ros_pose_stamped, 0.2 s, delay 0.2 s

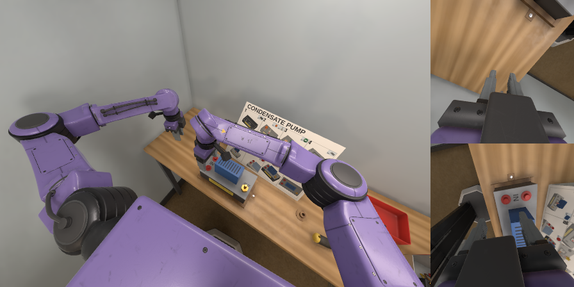R 368 193 179, 0 1 -100, 99 -12 0, 68. L 443 398 148, 1 -1 -100, -97 -23 0, 26. Base. Camera 116 34 689, 54 27 -80, 45 -89 0
right_pose: {position: {x: 0.3681, y: 0.1934, z: 0.1785}, orientation: {x: -0.747, y: -0.664, z: -0.003, w: 0.003}}
right_gripper: {position: 0.0682}
left_pose: {position: {x: 0.4427, y: 0.3979, z: 0.1482}, orientation: {x: 0.785, y: -0.620, z: 0.005, w: 0.001}}
left_gripper: {position: 0.0263}
base: {forward: 0.0000, left: 0.0000, turn_left: 0.000}

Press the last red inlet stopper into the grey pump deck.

right_pose: {position: {x: 0.3364, y: 0.1723, z: 0.2743}, orientation: {x: -0.740, y: -0.673, z: 0.000, w: 0.001}}
right_gripper: {position: 0.0702}
left_pose: {position: {x: 0.4426, y: 0.3978, z: 0.1483}, orientation: {x: 0.785, y: -0.620, z: 0.005, w: 0.001}}
base: {forward: -0.0001, left: 0.0000, turn_left: 0.000}
